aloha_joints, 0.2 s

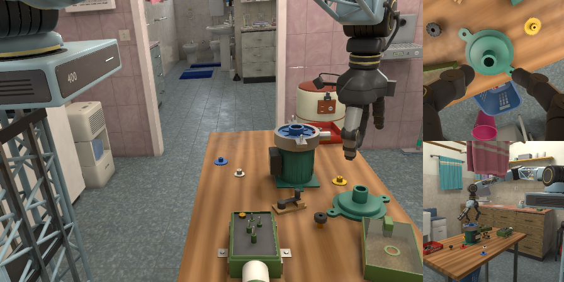R joints 39 80 71 97 -82 70 -4, 751 53 161, -1 0 -100, 52 86 0, 48, tips 0 -37 176, 30 122 160, 0 34 178, -30 122 159. Torso joints 678. Base. Camera 486 -658 488, -8 92 -39, 100 6 -7
[0.682, 1.397, 1.234, 1.700, -1.426, 1.221, -0.067, 0.31, 0.000, -0.037, 0.176, 0.030, 0.122, 0.160, 0.000, 0.034, 0.178, -0.030, 0.122, 0.159, 0.678, 0.000, 0.000, 0.000]

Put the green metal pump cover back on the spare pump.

[0.673, 1.443, 1.181, 1.639, -1.464, 1.178, 0.135, 0.31, 0.000, -0.037, 0.176, 0.030, 0.126, 0.156, 0.000, 0.034, 0.178, -0.030, 0.125, 0.156, 0.678, 0.000, 0.000, 0.000]
